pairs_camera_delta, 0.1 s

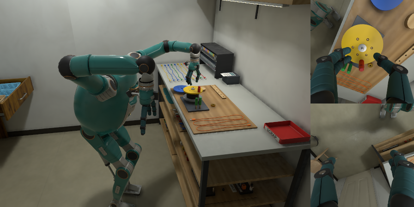R -30 72 952, 2 89 45, 22 -44 87, 126, tips 0 -75 146, 12 74 147, -12 74 147. L 273 -158 1674, 3 90 44, 79 -29 54, 54, tips 0 36 147, 12 -35 148, -12 -35 148. Base. Camera 785, -2 -89 -45

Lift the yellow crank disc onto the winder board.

L: grip=+72 thumb thumb_x=+0 thumb_y=+59 thumb_z=-15 index index_x=+0 index_y=-60 index_z=-14 middle middle_x=+0 middle_y=-63 middle_z=-16 | base forward=+0 left=+0 turn_left=+0.0
